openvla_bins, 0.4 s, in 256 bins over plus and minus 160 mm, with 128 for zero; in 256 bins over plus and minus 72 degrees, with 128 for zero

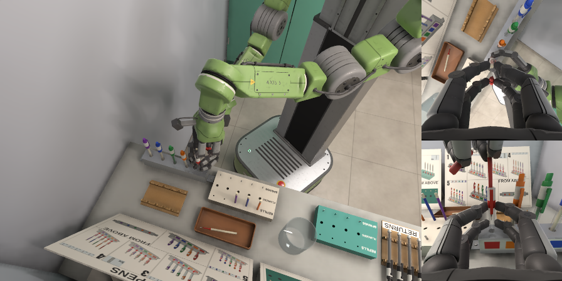R -36 71 833, -32 82 -47, -95 -26 18, 7, tips 19 -11 146, 18 12 147, -18 11 146, -18 -11 146. L -20 21 750, -14 55 82, -20 -83 52, 5, tips 18 10 146, 18 -10 147, -18 -11 149, -18 11 148. Base. Camera 833, -2 -51 -86

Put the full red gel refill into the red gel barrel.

128 128 128 128 128 128 0 128 128 128 128 128 128 128 128 128 128 128 128 128 132 134 128 128 128 7 128 128 128 128 128 128 128 128 128 128 128 128 128 128 128
